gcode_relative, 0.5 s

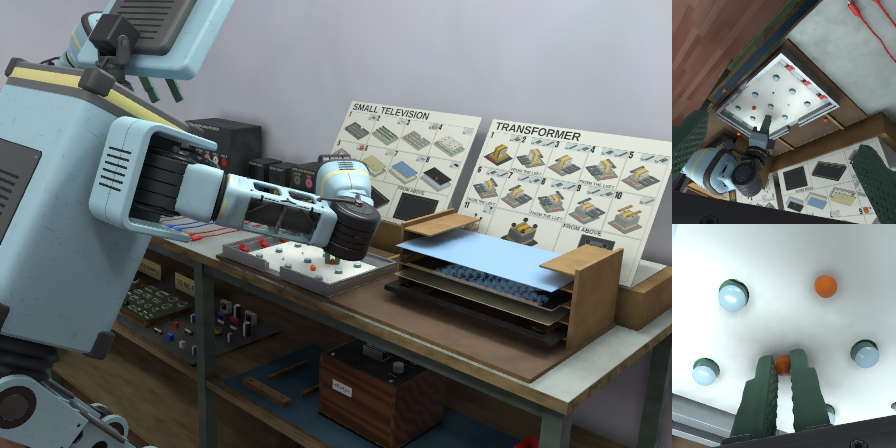R 544 -189 831, 1 0 -100, -61 79 0, 12. L 365 193 1175, 17 -45 -88, 86 50 -9, 110. Base. Camera -564 -1252 1353, 70 66 -28, 69 -72 3

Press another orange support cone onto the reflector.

T1 G91 G1 X-0.1 Y-0.1 Z13.9 A0.2 B0.3 C0.1 S26.7
